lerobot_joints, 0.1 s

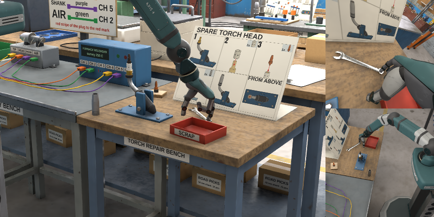R joints 51 83 61 11 17, 490 -489 29, 2 25 -97, 42 -88 -22, 47, tips 15 4 125, 15 89 125, 6 43 75. Torso joints 835. Base. Camera -1092 -1069 582, 87 39 -30, 41 -91 1
{"j1.pos": 50.8, "j2.pos": 83.4, "j3.pos": 61.1, "j4.pos": 10.6, "j5.pos": 17.0, "grip.pos": 49, "thumb_x.pos": 14.6, "thumb_y.pos": 4.0, "thumb_z.pos": 124.7, "index_x.pos": 15.3, "index_y.pos": 89.2, "index_z.pos": 125.5, "middle_x.pos": 6.0, "middle_y.pos": 43.5, "middle_z.pos": 74.6, "t1.pos": 835.1, "forward.pos": 0.0, "left.pos": 0.0, "turn_left.pos": 0.0}

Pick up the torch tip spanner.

{"j1.pos": 50.4, "j2.pos": 81.7, "j3.pos": 64.6, "j4.pos": 9.3, "j5.pos": 8.1, "grip.pos": 49, "thumb_x.pos": 14.6, "thumb_y.pos": 4.2, "thumb_z.pos": 124.8, "index_x.pos": 14.8, "index_y.pos": 89.0, "index_z.pos": 125.5, "middle_x.pos": 6.1, "middle_y.pos": 43.5, "middle_z.pos": 74.1, "t1.pos": 835.1, "forward.pos": 0.1, "left.pos": 0.0, "turn_left.pos": 0.0}
